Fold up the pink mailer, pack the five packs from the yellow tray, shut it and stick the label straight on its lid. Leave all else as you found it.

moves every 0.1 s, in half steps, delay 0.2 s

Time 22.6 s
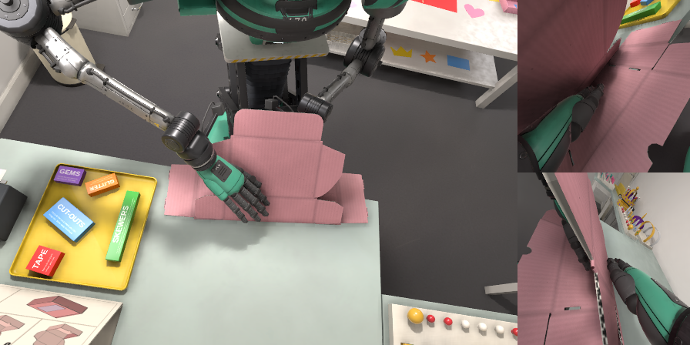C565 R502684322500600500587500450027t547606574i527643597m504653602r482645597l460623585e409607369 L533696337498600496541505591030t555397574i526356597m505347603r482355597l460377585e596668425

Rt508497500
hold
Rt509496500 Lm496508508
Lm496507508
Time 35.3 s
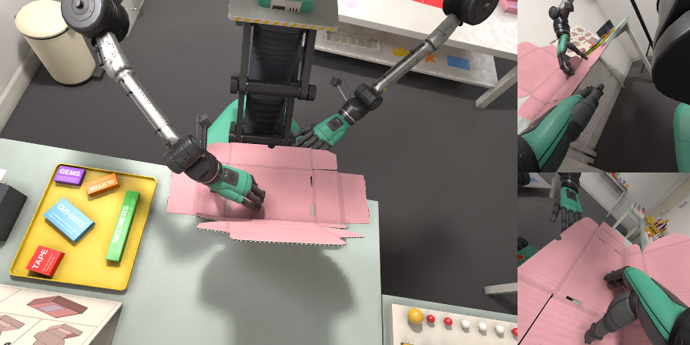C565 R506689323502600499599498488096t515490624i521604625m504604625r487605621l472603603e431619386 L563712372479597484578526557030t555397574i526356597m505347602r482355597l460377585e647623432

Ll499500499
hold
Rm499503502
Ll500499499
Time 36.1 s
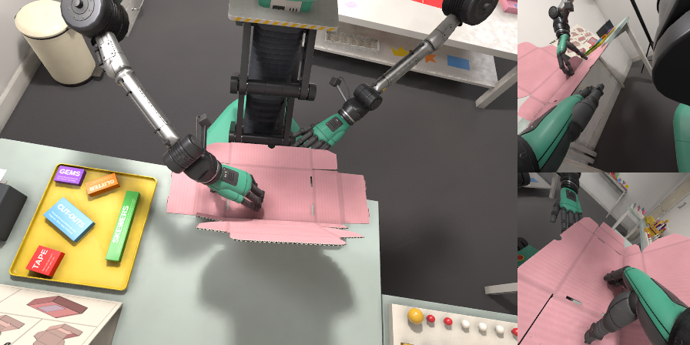C565 R506689323502600499599498489096t515490624i521604625m504603626r487605621l472603603e431619386 L562712372479597484578526558030t555397574i526356597m505347602r482355597l460377584e647623432

L478454516506492494500
L472452511504492494500
L466452503504490494500
Rm500503500 L462452497504488494500l500497497
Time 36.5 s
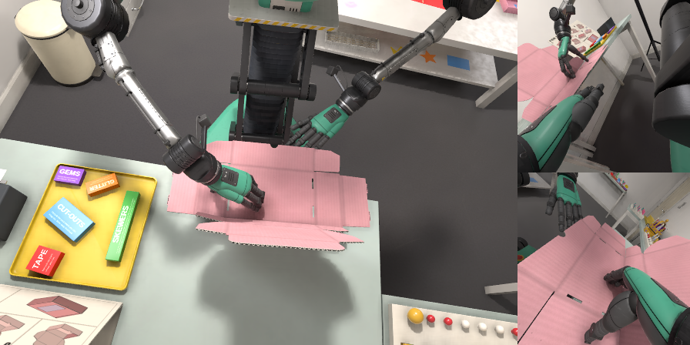C565 R506689322502600499599498488096t515490624i521604625m503605626r487605621l472603603e431619386 L559705376483598488576521562030t555397574i526356597m505347602r482355597l461378587e648622436

Rm501502500 L460454495504488492500l499497496
Rm502502500 L460454489504488492500l499496495
Rt499499500 L460456483504486494500l499498497
Rm503501501 L462458477504484494500
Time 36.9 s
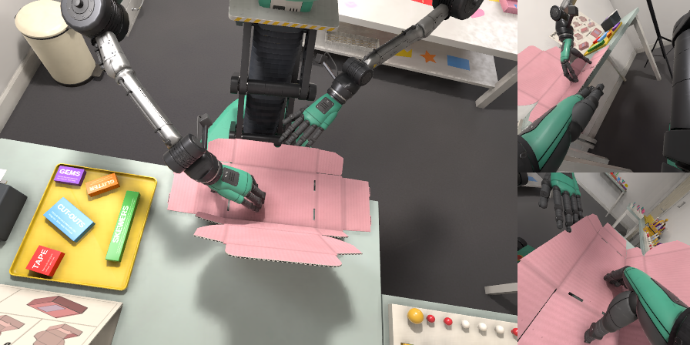C565 R507688322502600498599498488096t516490624i521604625m502606625r487605621l472603603e431619386 L552696376489599490571514569030t555397574i526356597m505347602r482356599l460378587e644626440

L462460477504484494500
Rm504500501 L464464475504484494500r500499498l500496495
L465470473504486496500
Rm504500501 L469478469504488496500r500497496l500497495
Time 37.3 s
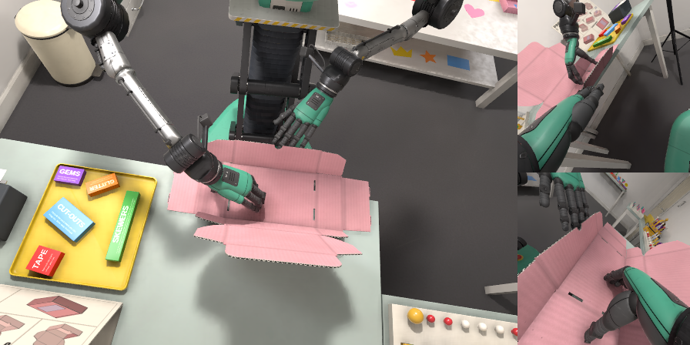C565 R507688322501600498599498487096t516490624i521604625m502606625r487605621l472603603e431619386 L545689373494600494563508577030t555397574i526356597m505347602r482357599l460379587e635635441

Rm504499501 L471486467504488496500r499495495l500497495
Rt498498499m505499501 L477490462506490496500r499494493l500498497
Rm505498501 L483496458506492496500r499493492l500501502
Rm504497501 L489502458508494494500m499498498r499493492l500501502
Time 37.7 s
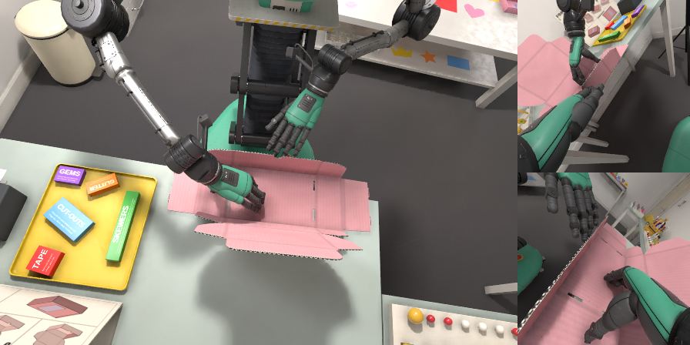C565 R506689322501600499599498487096t515490624i521604625m503607625r487605621l472603603e431619386 L540686368498600498555503583029t555397574i526356597m505348604r483359602l460376582e624644439

Rt500511503i500495502m501494501 L493504464508496494500l500502503
Rt501522505i500490503m500491501 L498504476508498496500m499498497r498496496
Rt501518504i500492502m500492501 L500504486504500498500r500501502
Rt501509502i500497501m500494501 Lm498497496r500503504
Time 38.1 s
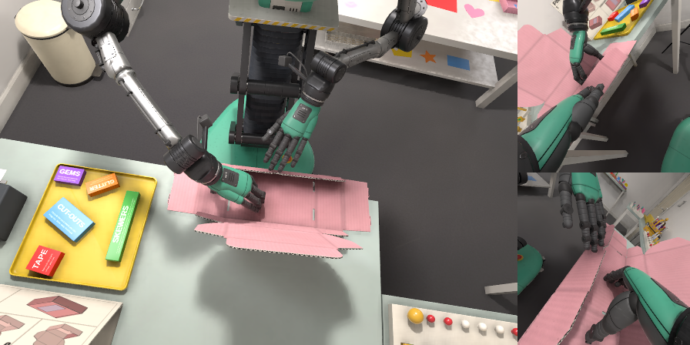C565 R506689322502600499599498487096t514492624i521601626m504607625r487605621l472603603e432619386 L538686361502600503552497585029t555397574i526356597m505349604r482352594l460377585e617648432

Rt502502501i500501500m500497501 Lr500502503
Rt502498500i500503500 Lm498498497r500501501
Rt502497499i500503499m500498501 Lm498497497r500501501
Rt501496499i500504499m500499501 Lm497497498
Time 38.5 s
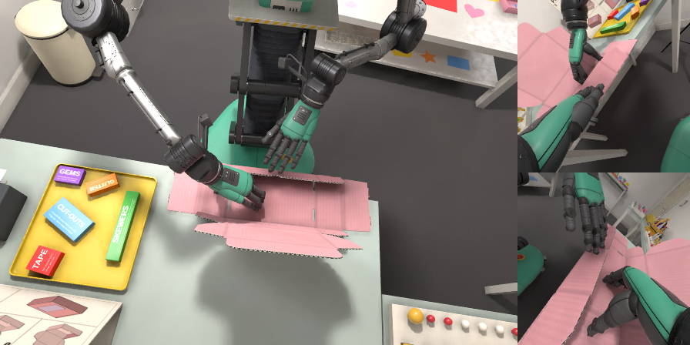C565 R506689322501600499599499488088t514498626i521598627m504604625r487605621l472603603e432619386 L538686361502600504552496585029t555397574i526356597m505348603r482354596l460377585e616649431

Rt501496499 Lm497498498
Rt501496499 Lm497497496
Rt501496499i500501499 Lm497496495
Lm497497496
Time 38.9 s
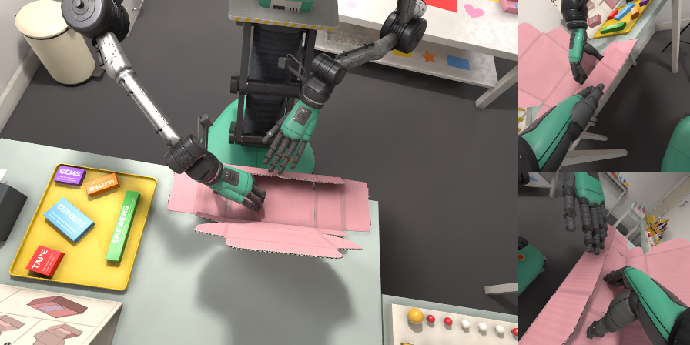C565 R507689322501600499599499488092t514496625i521602625m504604625r487605621l472603603e432619386 L538686361502600504553496585030t555397574i526356597m505347603r482355597l460377585e616649431

hold
Lm497498498
Rt501498500 Lm497499499
hold
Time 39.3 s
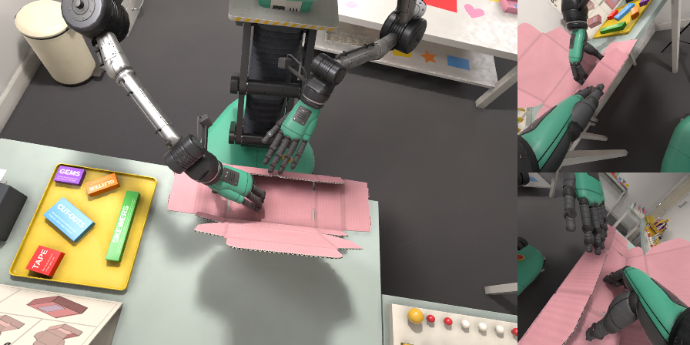C565 R507689322501600499599498488094t514493624i521599626m503604625r487605621l472603603e432619386 L538686361502600504553496585031t555397574i526356597m505345600r482355597l460377585e616649431

hold
L502500508498500502500
L504498526492502504500m498500500
L513500542488506506500m498500500
L525506550488514508500
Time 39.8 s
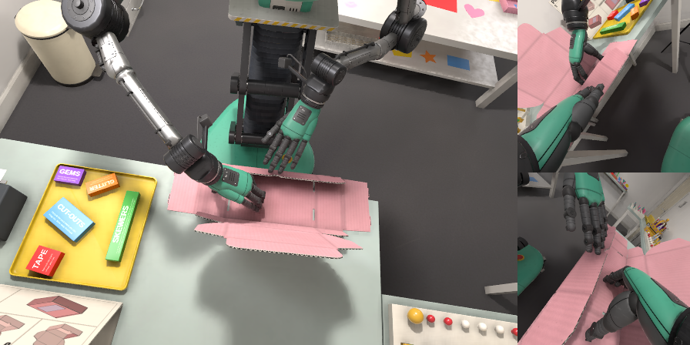C565 R507689322502600499599498488095t515492624i521599626m504604625r487605621l472603603e432619386 L538686361501600503553497585031t555397574i526356597m504345600r482355597l460377585e617648432

L543516549488520508500
L561526545488524508500m501502502
L569530535492526506500m502502502e604404498
L572528519498528504500
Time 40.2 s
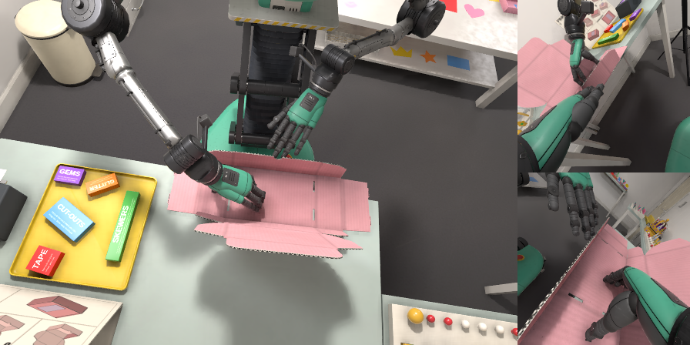C565 R507689322502600499599498488095t515492624i521599626m504604625r487605621l472603603e432619386 L543686370496600494560507580031t555397574i526356597m502345600r482355598l460377585e629640441

L570522503502530500500
L566514491504530496500
L558510487506526494500
L548508487506522494500
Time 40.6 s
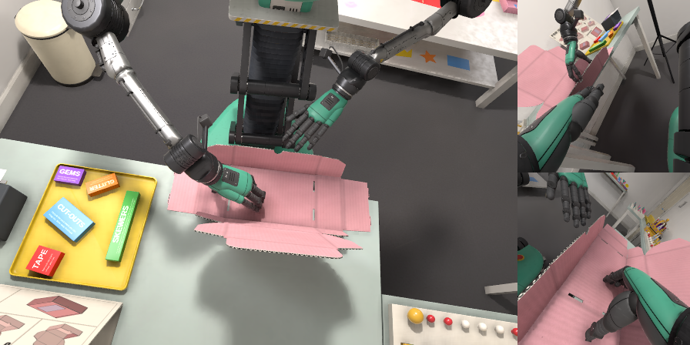C565 R507689322502600499599498488095t515492624i521599626m504604625r487605621l472603603e432619386 L557692375491599492574512566030t555397574i526356597m504347602r482355598l460378585e648620436

L530504491504514496500
L514502496
hold
hold
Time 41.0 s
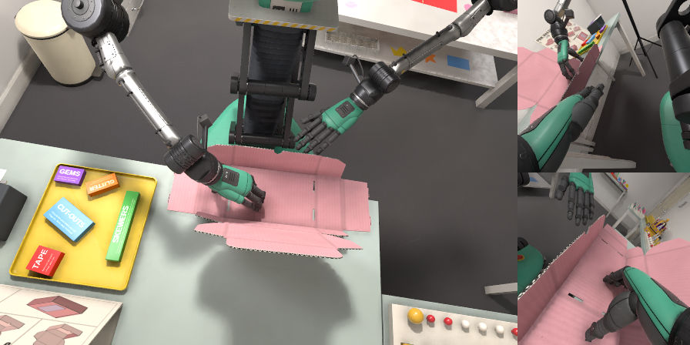C565 R507689322502600499599498488095t515492624i521599626m504604625r487605621l472603603e432619386 L567693373494600496584507554030t555397574i526356597m504347602r482355598l460378585e655609426

hold
Lt506502501i500501501
Lt525523511i498504504m500503503r501501501
Lt528556527i497507506m500510505r502503502l502499500
Lt505588538i496509507m500515505r504509505l505499500
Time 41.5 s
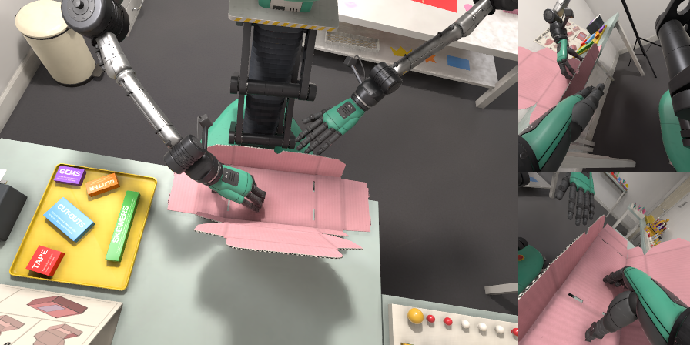C565 R507689322502600499599498488095t515492624i521599626m504604625r487605621l472603603e432619386 L568693373494600496584507554031t559398575i526357598m504347602r482355598l460378585e655608425

Lt461602529i497508505m500518502r504511505l508498499
Lt436586508i498507504m500512500r503506502
Lt448552494i499504502r502504501l504499499
Lt472524490r501503501
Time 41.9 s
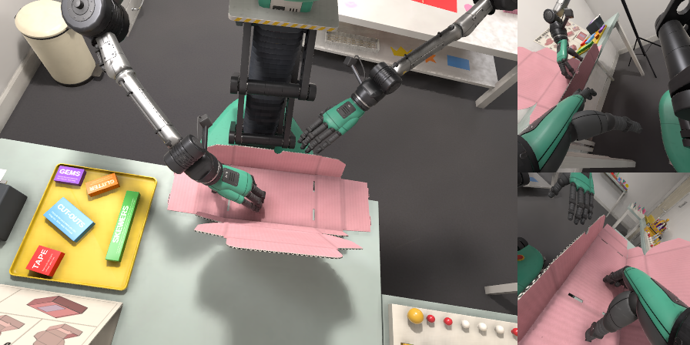C565 R507689322502600499599498488095t515492624i521599626m504604625r487605621l472603603e432619386 L567693373494600496584507554096t558499618i522368605m504366608r486366604l467376585e655608425

Lt490509492
Lt494504495
L514496494502504500500t498502498
L536492483502510498500
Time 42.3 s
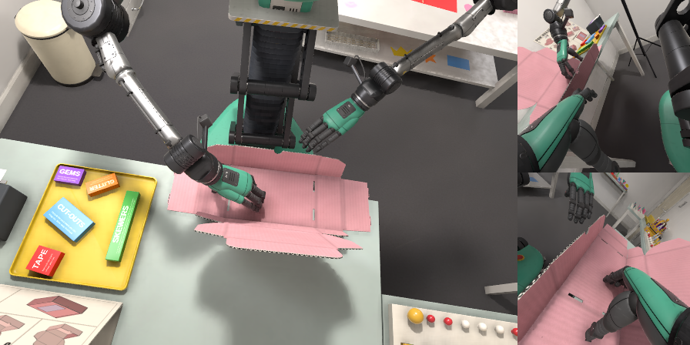C565 R507689322502600499599498488095t515492624i521599626m504604625r487605621l472603603e432619386 L568693373494600496584507554096t517535608i521370607m504369608r488369604l469375584e655608425

L557488471504518496500
L575484465504522494500
L579480459504522494500
L569484451504518496500
